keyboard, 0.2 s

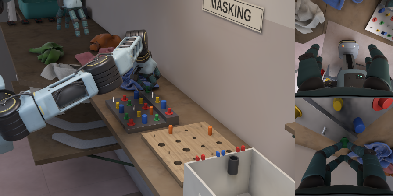R 8 601 1521, 21 90 39, -88 0 48, 5, tips 19 -8 130, 19 12 131, -19 5 129, -19 -5 130. L -280 396 1555, 0 100 0, 67 0 -74, 112, tips 19 66 131, 19 -66 131, -19 -66 131, -19 66 131. Base. Camera 667, 0 40 92, 100 0 0

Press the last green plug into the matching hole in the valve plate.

R> d1 f15 w1 x5
